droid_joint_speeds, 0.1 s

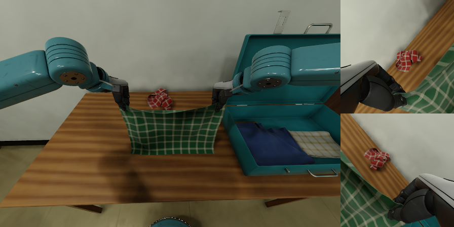R joints 132 47 -121 120 73 -57 68, 507 -179 243, -4 0 -100, 98 20 -4, 0, tips 14 40 125, 21 51 126, 4 49 126. L joints 96 49 -75 122 64 -86 63, 497 168 260, -4 1 -100, -99 15 4, 0, tips 14 -40 125, 21 -51 126, 4 -50 125. Torso joints 263. Base. Head 0 46. Camera 167 0 559, 70 0 -72, 0 -100 0

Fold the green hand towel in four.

[-0.16, -0.16, -0.09, -0.29, -0.13, 0.21, 0.00, 1.00, 0.000, 0.000, 0.000, 0.000, 0.000, 0.000, 0.000, 0.000, 0.000, -0.16, -0.02, -0.06, -0.21, -0.25, 0.27, -0.12, 1.00, 0.000, 0.000, 0.000, 0.000, 0.000, 0.000, 0.000, 0.000, 0.000, -0.002, 0.000, 0.000, 0.00, 0.00, 0.00]
